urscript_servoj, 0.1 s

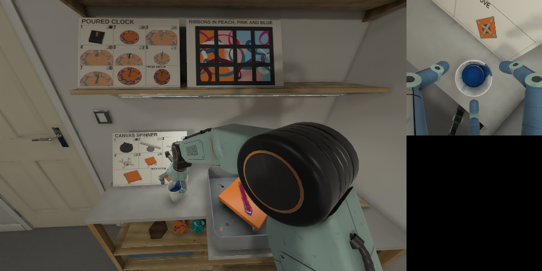R joints -14 15 96 3 33 106, 557 161 118, 38 17 -91, -4 -98 -20, 90, tips 0 -53 147, 46 27 147, -46 26 146. Torso joints 154. Base. Camera 69 181 613, 84 -28 -47, -32 -95 0
servoj([-0.2522, 0.2672, 1.6757, 0.0496, 0.5819, 1.8556])
rq_move(93)
set_thumb([0.000, -0.053, 0.147])
set_index([0.046, 0.027, 0.147])
set_middle([-0.046, 0.026, 0.146])
set_torso([0.154])
set_base([0.000, 0.000, 0.0000])

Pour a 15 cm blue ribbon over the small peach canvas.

servoj([-0.2490, 0.2993, 1.7079, 0.0693, 0.5166, 1.8314])
rq_move(92)
set_thumb([0.000, -0.054, 0.147])
set_index([0.047, 0.027, 0.147])
set_middle([-0.047, 0.027, 0.147])
